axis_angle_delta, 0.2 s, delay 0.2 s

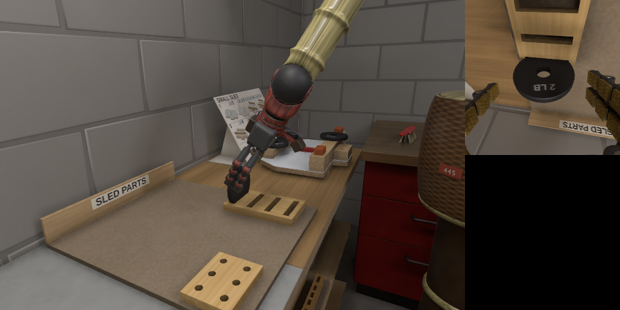R 709 -191 108, 20 -49 -85, 75 64 -19, 128. Base. Camera 987 504 390, -32 -90 -29, -94 34 -3

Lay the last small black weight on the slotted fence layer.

position: 0.5 -1.3 -3.0; rotation: 0.99 -0.02 -0.13 0.5
base: 0.0 0.0 0.0
